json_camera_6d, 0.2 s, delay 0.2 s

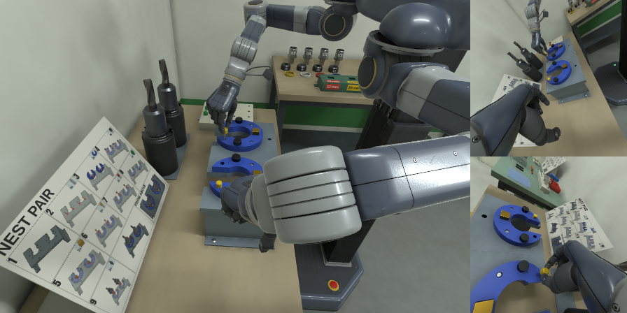R -33 -90 825, -5 78 63, -54 51 -67, 3, tips 15 34 124, 16 59 125, 7 45 63, -10 42 56, -22 42 51. L 35 117 433, -3 77 64, 29 62 -73, 34, tips 15 -13 124, 15 -80 125, 6 -44 74, -10 -40 66, -21 -39 59. Base. Camera 656, 3 -77 -64
{"right": {"position": [-0.033, -0.090, 0.825], "rotation": [0.842, 0.371, -0.392, -0.537, 0.507, -0.674], "gripper": 0.003, "thumb": [0.015, 0.034, 0.124], "index": [0.016, 0.059, 0.125], "middle": [0.007, 0.045, 0.063], "ring": [-0.010, 0.042, 0.056], "little": [-0.022, 0.042, 0.051]}, "left": {"position": [0.035, 0.117, 0.433], "rotation": [0.955, -0.166, 0.245, 0.295, 0.620, -0.727], "gripper": 0.034, "thumb": [0.015, -0.013, 0.124], "index": [0.015, -0.080, 0.125], "middle": [0.006, -0.044, 0.074], "ring": [-0.010, -0.040, 0.066], "little": [-0.021, -0.039, 0.059]}, "base": [0.000, 0.000, 0.000]}

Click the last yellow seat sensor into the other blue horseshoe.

{"right": {"position": [-0.033, -0.086, 0.828], "rotation": [0.842, 0.371, -0.393, -0.538, 0.507, -0.674], "gripper": 0.000, "thumb": [0.016, 0.047, 0.120], "index": [0.018, 0.046, 0.120], "middle": [0.007, 0.045, 0.063], "ring": [-0.010, 0.042, 0.057], "little": [-0.022, 0.042, 0.051]}, "left": {"position": [0.035, 0.117, 0.433], "rotation": [0.955, -0.166, 0.245, 0.295, 0.620, -0.728], "gripper": 0.033, "thumb": [0.015, -0.013, 0.124], "index": [0.015, -0.080, 0.125], "middle": [0.007, -0.044, 0.074], "ring": [-0.010, -0.040, 0.065], "little": [-0.021, -0.039, 0.059]}, "base": [0.000, 0.000, 0.000]}
